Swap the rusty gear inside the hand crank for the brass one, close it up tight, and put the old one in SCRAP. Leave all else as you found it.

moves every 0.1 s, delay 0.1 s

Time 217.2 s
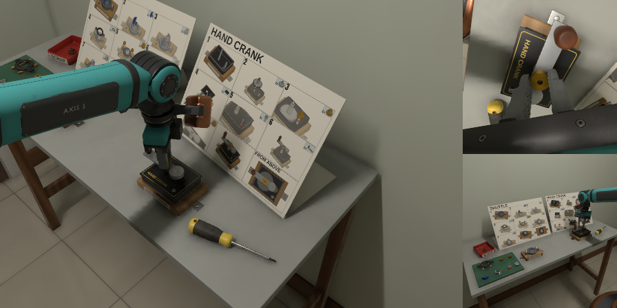C545 R460681425499600500520500598022

R500498498499573500500
R500498498499574500500
R500498498499574500500
R500498498499574500500
R500498498499573500500
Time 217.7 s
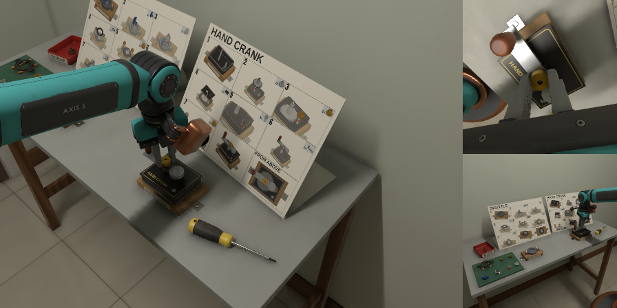C545 R460681425500600500593500537022

R500498498499570500500
R500498498499552500500
hold
hold
hold
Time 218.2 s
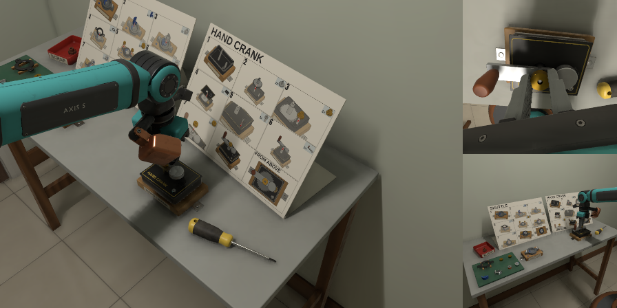C545 R461681425500600500591500459022

hold
hold
R499498498500500500513
hold
hold
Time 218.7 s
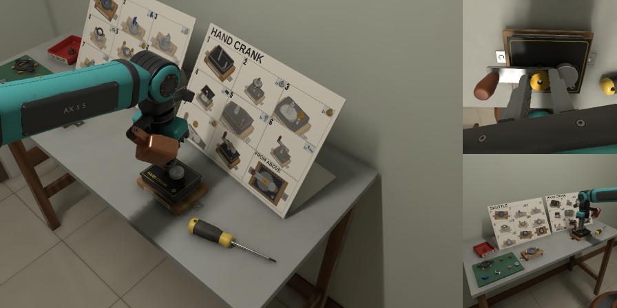C545 R461681425500600500589500455034

hold
R500500499500496500500
R500499499500478500500
R500499499500457500500
R499499499500440500500
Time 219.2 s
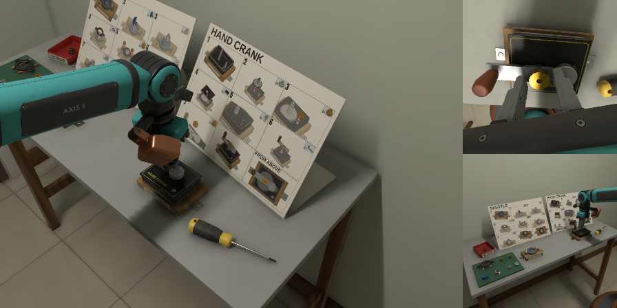C545 R461681424500600500594500465035

R499499499500431500500
R499499499500428500500
R499499499500427500500
R499499500500427500500
R500499499500427500500
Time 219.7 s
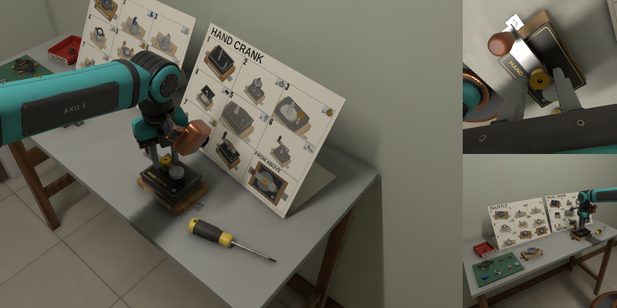C545 R460681424500600500585500552035

R500498499500427500500
R500498499500426500500
R499498499501426500500
R499499499501426501500
R499499499501427501500
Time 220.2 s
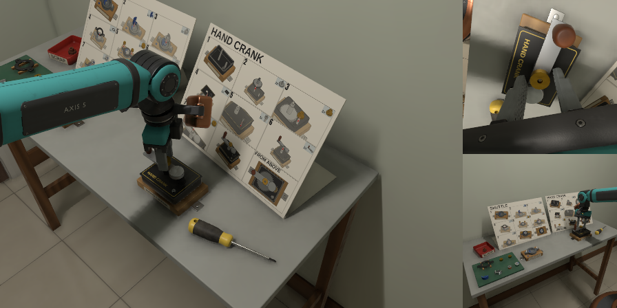C545 R460681424500600499504501600035

R500499499500427500500
R500499499500427500500
R500499499500427500500
R499499499500427501500
R499499499500426501500
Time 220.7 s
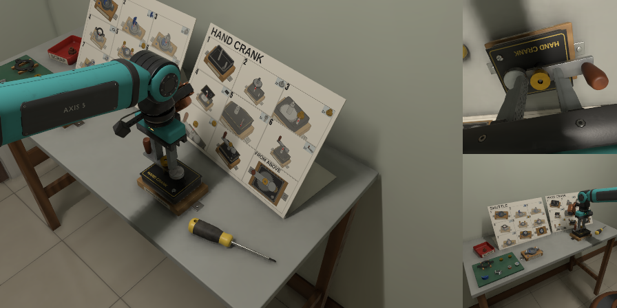C545 R461681424500600499419501559035

R499499499500426501500
R500499499500426501500
R500499499500427501500
R500499499500427501500
R500499500500427501500
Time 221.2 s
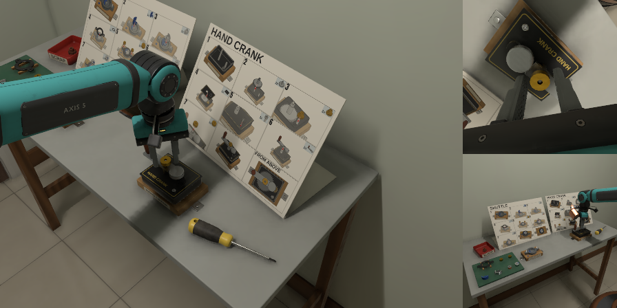C545 R461681424500600499406500465035

R499499500500427501500
R499499500500427500500
R499498499500426500500
R499498499500426500500
R500498499500430501500
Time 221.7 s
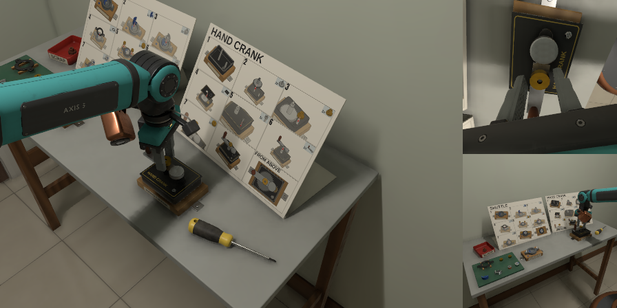C545 R460681424500600500477500403035

R500499499500449501500
R500499499500470500500
hold
R499499499500495500465
hold
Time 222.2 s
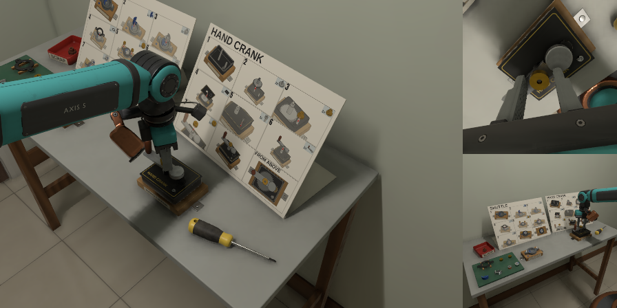C545 R461681424500600500531500405035

hold
hold
R500499499500504500500
R500499499500522500500
R500499499500544500500
R500499499500561499500
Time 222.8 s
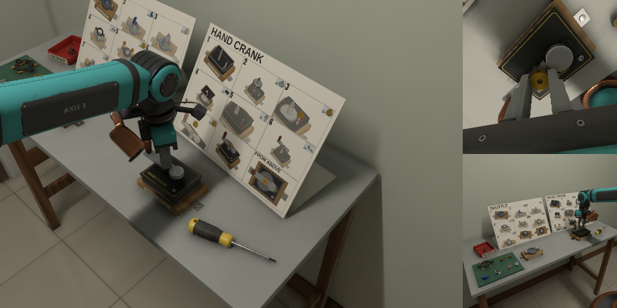C545 R460681424500600500527500404022

R500499499500569499500
R500499499500572499500
R500499499500573500500
R500499499500574500500
R500499499500574499500
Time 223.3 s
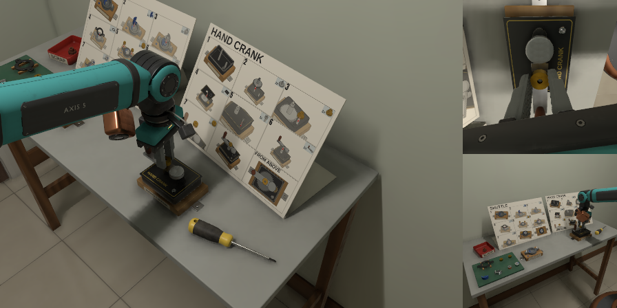C545 R460681424500600500444499417022

R500499499500574499500
R500499499500574499500
R500499499500574499500
R500499499500574499500
R500499499500574499500
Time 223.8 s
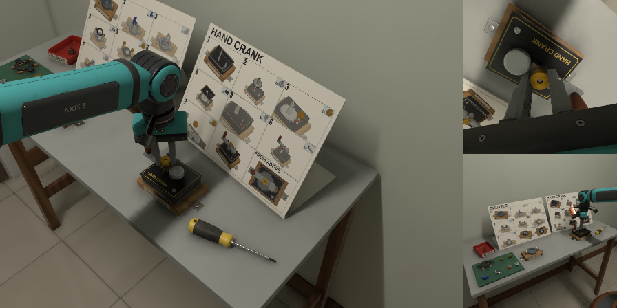C545 R460681424499600500400499502022

R500499499500574499500
R500499499500574499500
R500499499499574499500
R500499499499574499500
R500499499499574499500
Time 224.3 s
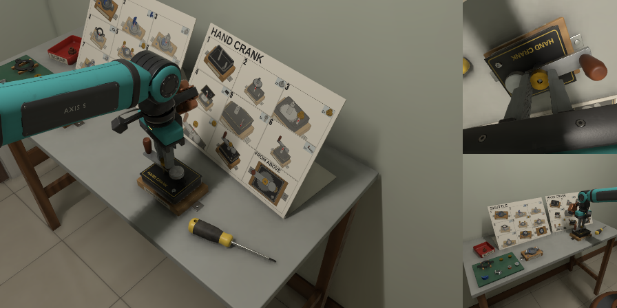C545 R460681424499600500447500584022

R500499499499574499500
R500499499499574499500
R500499499499573499500
R500499499499574499500
R500499499500574500500
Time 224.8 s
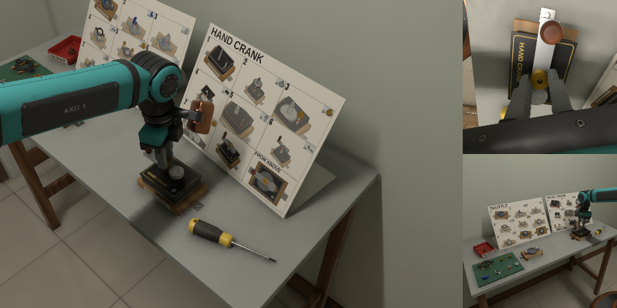C545 R460681424500600500541500591022

R499499499500575500500
R499499499500575500500
R499499499500572500500
R499499499500553500500
R500499499500532500500
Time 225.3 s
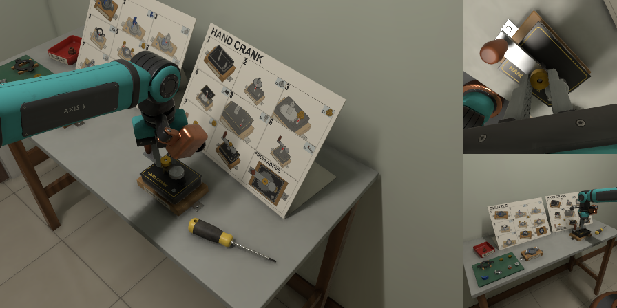C545 R460681424500600500598500518023

hold
hold
hold
hold
R500499499500501500511
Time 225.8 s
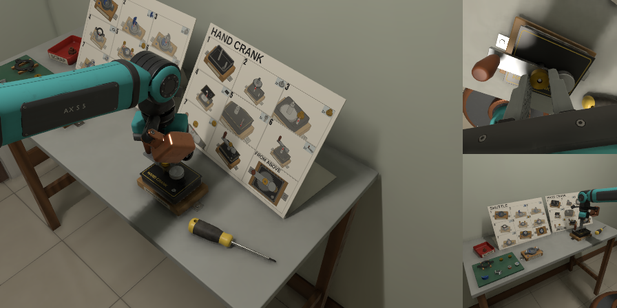C545 R460681424500600500600500491024

hold
hold
hold
R499497499
R499489499
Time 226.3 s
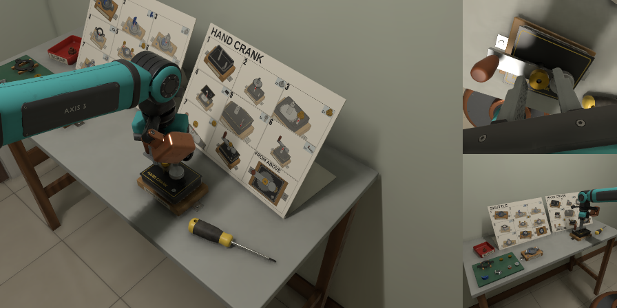C545 R461681424500600500599500490035

R498478498500498499513
R494465493502489498500
R489456487504479495522
R484454481506470493500
R480456477507464491515
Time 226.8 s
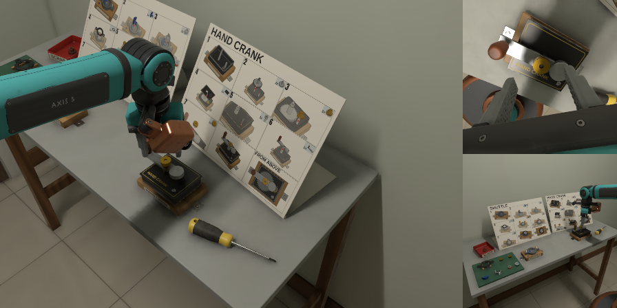C545 R459671422502600502600498502063

R479462475507461490500
R478467474506459488512
R478470473505459487500
R478472473504459486500
R478474473503459485500
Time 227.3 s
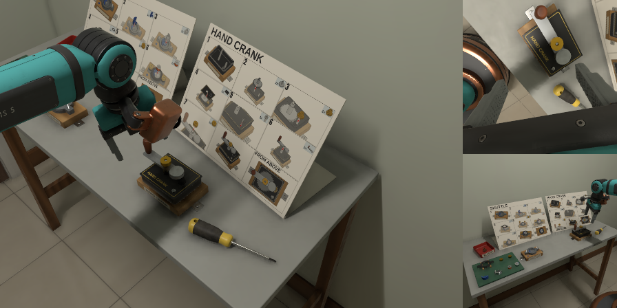C545 R451658413512598514584482551090

R479476474503460484500
R481480478502466485500
R484483482501473488500
R489489489500482492500
R494494494
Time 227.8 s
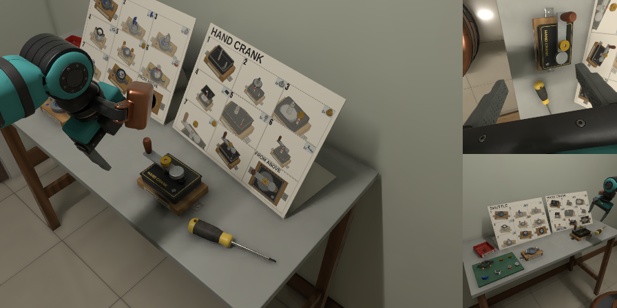C545 R444649404521594525547468582090

hold
hold
R499499499
hold
hold
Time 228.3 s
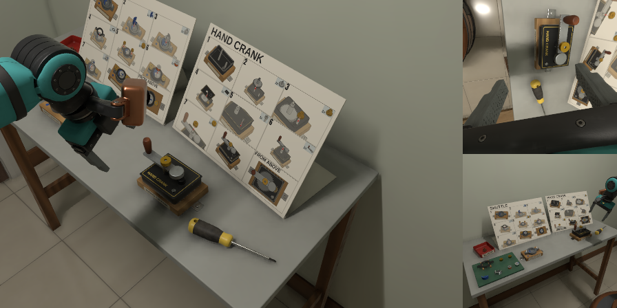C545 R443649403522594526541467585090

hold
hold
hold
hold
hold
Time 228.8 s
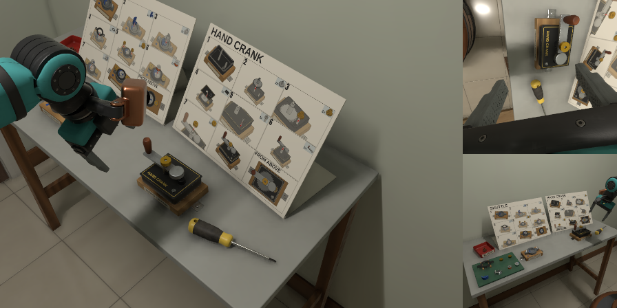C545 R443649403522594526541467585090

done
